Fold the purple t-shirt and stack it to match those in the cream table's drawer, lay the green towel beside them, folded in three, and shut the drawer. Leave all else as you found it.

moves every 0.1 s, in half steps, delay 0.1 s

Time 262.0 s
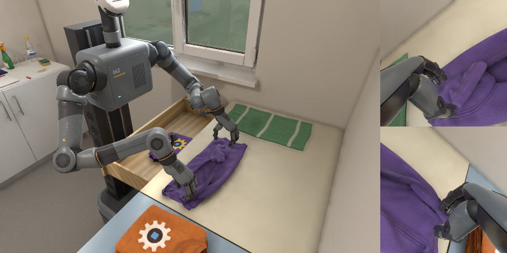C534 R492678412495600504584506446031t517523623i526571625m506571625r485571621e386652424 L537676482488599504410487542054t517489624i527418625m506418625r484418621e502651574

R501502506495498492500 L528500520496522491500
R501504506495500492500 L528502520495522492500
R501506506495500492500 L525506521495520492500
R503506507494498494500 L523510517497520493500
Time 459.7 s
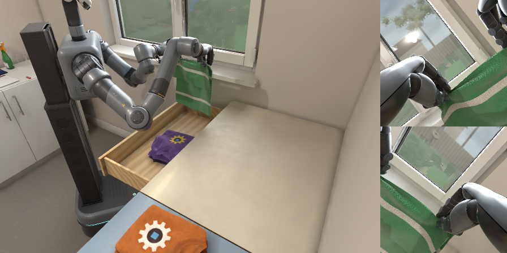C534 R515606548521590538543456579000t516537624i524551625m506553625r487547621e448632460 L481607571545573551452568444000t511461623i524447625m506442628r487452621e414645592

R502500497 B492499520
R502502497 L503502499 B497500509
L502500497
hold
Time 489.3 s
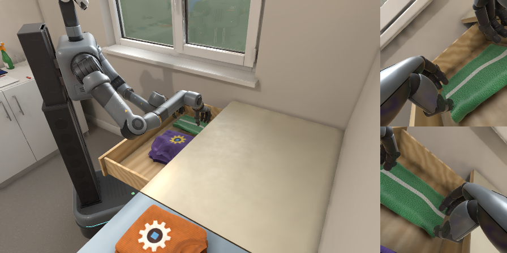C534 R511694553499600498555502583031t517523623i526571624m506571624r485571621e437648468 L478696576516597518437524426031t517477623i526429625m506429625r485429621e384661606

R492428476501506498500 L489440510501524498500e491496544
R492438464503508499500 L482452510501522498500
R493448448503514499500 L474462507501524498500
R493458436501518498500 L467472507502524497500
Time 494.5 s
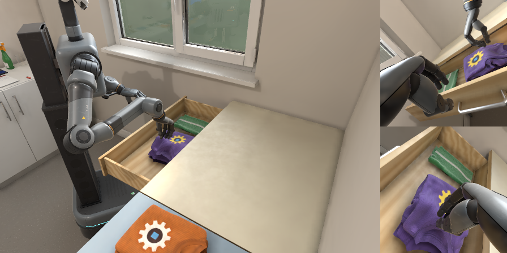C534 R460693514488598482556521580003t517537624i524556624m506557625r487557621e395637434 L422682571544589490413545520031t517477623i526430625m506429625r485429621e331636655

R466548509
R478550505500496500500
R489540502
R494530501
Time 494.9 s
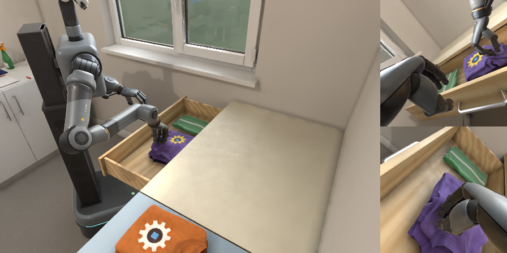C534 R453703516489598481551522583003t517537624i524556624m506557625r487557621e392638435 L422682571544589490413545520031t517477623i526430625m506429625r485429621e331636655

R498516499
hold
R500500500
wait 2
R500502500
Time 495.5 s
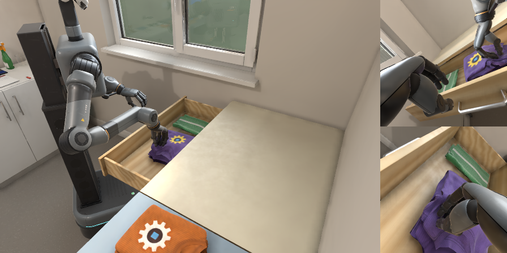C534 R453706516489598481551522583003t517537624i524556624m506557625r487557621e391639436 L422682571544589490413545520031t517477623i526430625m506429625r485429621e331636655

R498504499
R498506499
R498506499
R501504498
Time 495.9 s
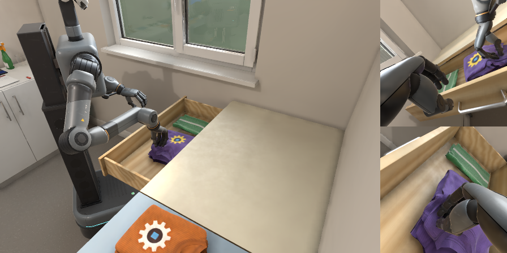C534 R452707516489598481551522583003t517537624i524556624m506557625r487557621e391639436 L422682571544589490413545520031t517477623i526430625m506429625r485429621e331636655

R501504498
hold
R498504499i500501501
hold
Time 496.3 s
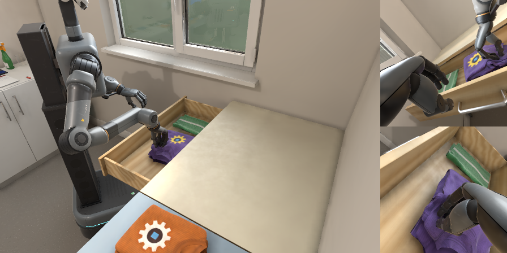C534 R453707515489598481551522583003t517537624i524556624m506557625r487557621e390640436 L422682571544589490413545520031t517477623i526430625m506429625r485429621e331636655

R498504499
R499504497
R497504493
R495504490i500501500
R493504488
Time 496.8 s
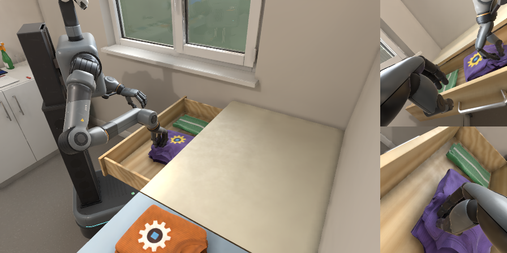C534 R452708515489598481551521583003t517537624i524557625m506557625r487557621e390639435 L422682571544589490413545520031t517477623i526430625m506429625r485429621e331636655

R493504488
R493504488
R491502487i500500499
R491502487
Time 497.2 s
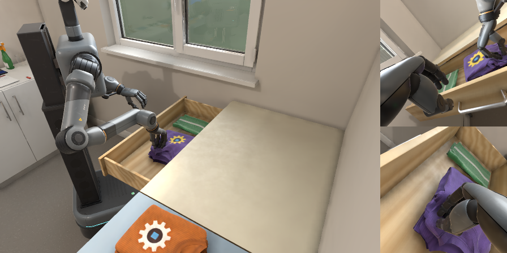C534 R451708513489598481551521583003t517537624i524557625m506557625r487557621e388638434 L422682571544589490413545520031t517477623i526430625m506429625r485429621e331636655

R493504488
R493502488
R494502491
R494502494i500500501
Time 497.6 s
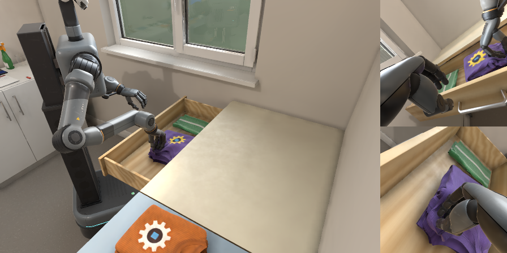C534 R450708510489598481551522583003t517537624i524557624m506557625r487557621e386636433 L422682571544589490413545520031t517477623i526430625m506429625r485429621e331636655

R496502495
R498502496
R498504496
hold
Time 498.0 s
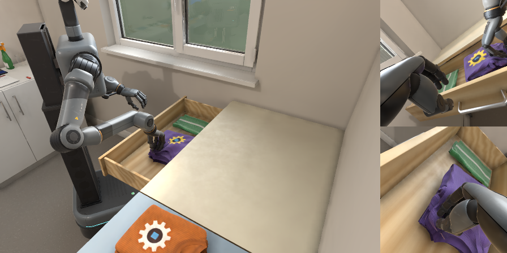C534 R449709509489598481551522583003t517537624i524557625m506557625r487557621e386635432 L422682571544589490413545520031t517477623i526430625m506429625r485429621e331636655

hold
hold
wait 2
R500486500
R502470501
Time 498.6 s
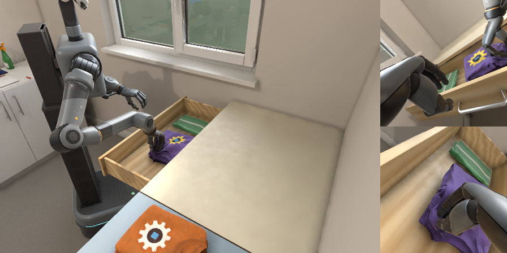C534 R448709509489598481551522583003t517537624i524557625m506557625r487557621e385634432 L422682571544589490413545520031t517477623i526430625m506429625r485429621e331636655

R506458509503500499500
R513452520507500497500
R521456535510500495500
R527468543513500491500
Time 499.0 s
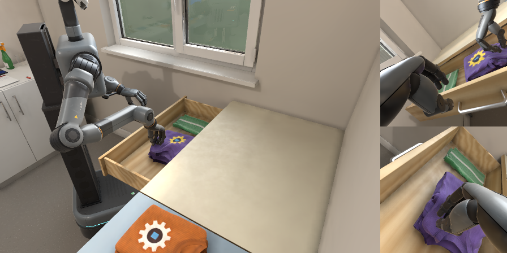C534 R450699512491598484551518584003t517537624i524557625m506557625r487557621e387633431 L422682571544589490413545520031t517477623i526430625m506429625r485429621e331636655

R529474544514500492500
R525478539513500494500
R518484531510500495500
R513490520
